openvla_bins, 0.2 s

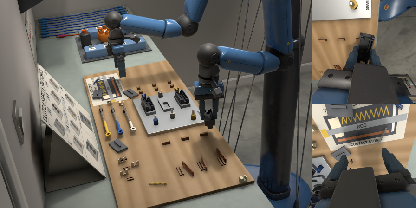R -157 -152 1871, 8 86 50, -26 -47 84, 94. L 183 37 1477, 6 87 49, 100 -7 -1, 33. Base. Camera 890, -8 -86 -50

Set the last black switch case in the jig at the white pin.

128 128 128 128 128 128 255 106 109 151 126 118 130 79 128 128 128
